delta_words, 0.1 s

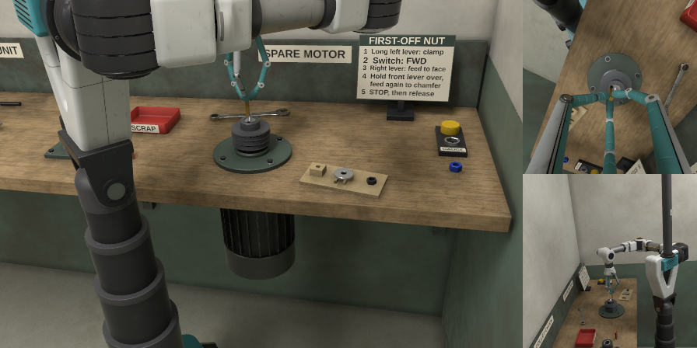R -60 436 1081, 0 100 -1, 26 1 97, 4, tips 0 -7 199, 10 5 199, -7 4 200. Base. Camera 598, -3 51 86, 100 6 0

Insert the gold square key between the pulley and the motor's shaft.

R left 1 down 11 away 2 tipaway 1 close 4t500505498i491496497m511497496 B500500500
